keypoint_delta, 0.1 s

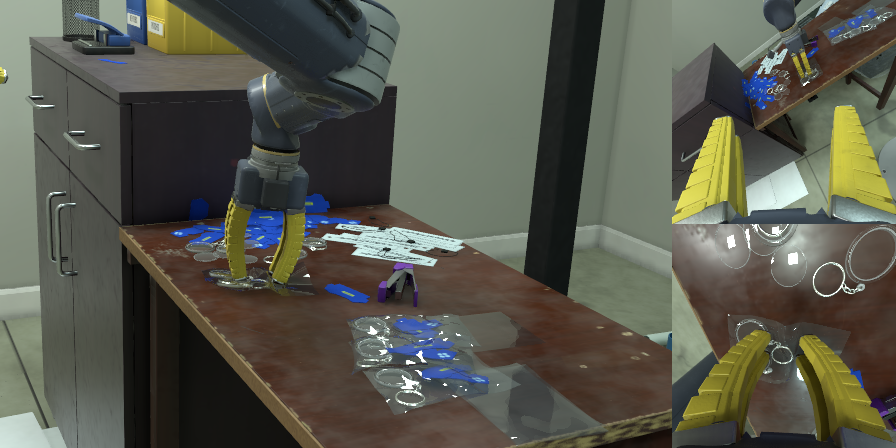R -85 440 1231, -11 99 -2, 97 11 21, 35. L -427 231 1202, 84 46 29, 13 35 -93, 110. Camera 450, 1 28 96, 100 -5 0

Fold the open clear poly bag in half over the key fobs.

R499502499505500501496500499 L500500500
